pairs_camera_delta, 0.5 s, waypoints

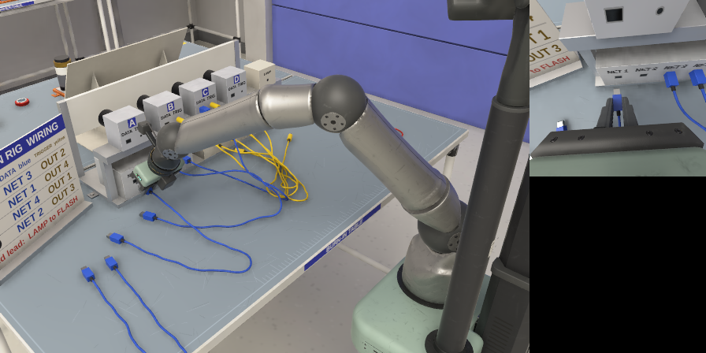R -283 26 1242, -44 45 78, 67 -42 61, 15. Base. Camera 752, -2 -84 -54

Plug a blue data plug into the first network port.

position x=-7 y=-6 z=+9 rotation rx=+0.0 ry=+0.5 rz=+0.3 grip=-15 | base forward=+0 left=+0 turn_left=+0.0
